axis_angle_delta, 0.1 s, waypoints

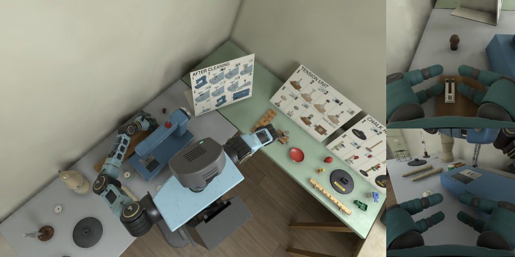R 195 -26 64, 46 85 -26, 88 -47 0, 22, tips 19 -19 109, 19 19 109, -19 19 109, -19 -18 109. L 538 -85 30, 21 -79 -58, -97 -25 0, 21, tips 19 19 109, 19 -19 109, -19 -19 109, -19 19 109. Base. Camera 5 163 1290, 25 -31 -92, -56 -82 12

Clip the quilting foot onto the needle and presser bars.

right position: 0.0 0.0 0.0; rotation: -0.50 0.09 -0.86 0.3; gripper: 2.2; thumb: 0.0 0.0 0.0; index: 0.0 0.0 0.0; middle: 0.0 0.1 0.0; ring: 0.0 0.0 0.0
left position: 0.0 0.1 -0.9; rotation: 0.48 -0.55 0.68 0.1; gripper: 2.1; thumb: 0.0 0.0 0.0; index: 0.0 0.0 0.0; middle: 0.0 0.0 0.0; ring: 0.0 0.0 0.0
base: 0.0 0.0 0.0
